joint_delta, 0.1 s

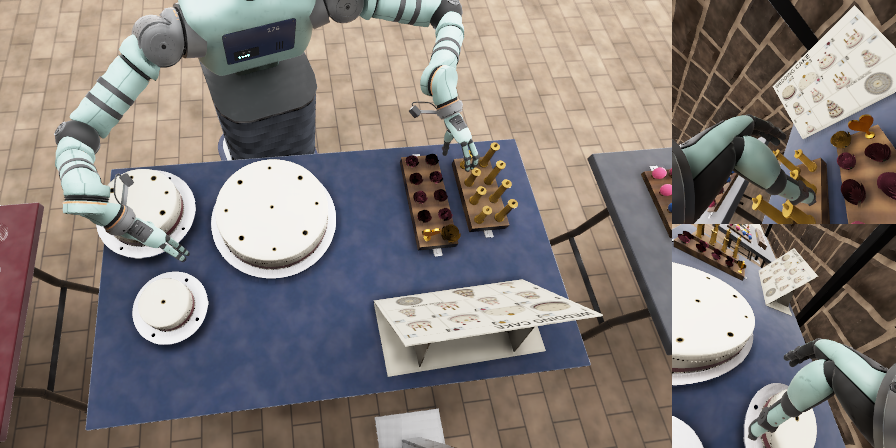R joints 42 65 2 93 118 -103 18, 550 -363 194, -7 10 -99, 81 59 0, 81, tips 13 -10 103, 18 89 104, 3 90 105. L joints 27 77 -8 120 53 -71 82, 574 378 186, 39 1 -92, -90 -22 -38, 72, tips 13 3 105, 18 -82 105, 3 -83 105. Torso joints 152. Base. Camera 991 -173 1117, -35 19 -92, 37 93 5

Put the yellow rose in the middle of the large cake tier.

R499499501499500500499500t500500500i500500500 L657406384398529380523492t500494501i500504500m500502500 B500500500
